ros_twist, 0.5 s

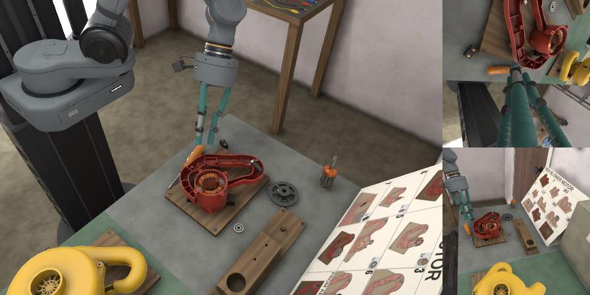R 428 150 87, 17 -47 -87, 91 -27 32, 24. Camera 825 -267 670, -43 53 -73, 77 64 2

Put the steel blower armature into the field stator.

twist: {linear: {x: 0.133, y: 0.060, z: 0.062}, angular: {x: 0.97, y: -0.23, z: 0.00}}
gripper: {position: 0.024}
